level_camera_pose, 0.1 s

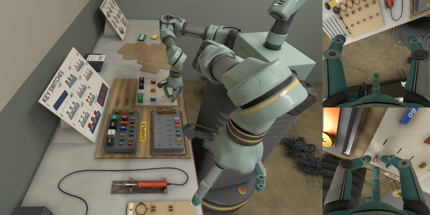R 90 697 799, 0 100 0, -2 0 100, 27, tips 0 -22 146, 18 11 146, -19 11 147. L 148 401 203, 0 100 0, -21 0 98, 142, tips 0 82 147, 71 -41 147, -71 -41 147. Base. Camera 754, 3 70 72, 100 -4 0
R522674450500600500498500600027t500500500i500500500m500500500 L537600301500600500479500598142t500500500i500500500m500500500 B500500500

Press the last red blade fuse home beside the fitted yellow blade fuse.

R522674449500600500498500600028t500501500i500499499
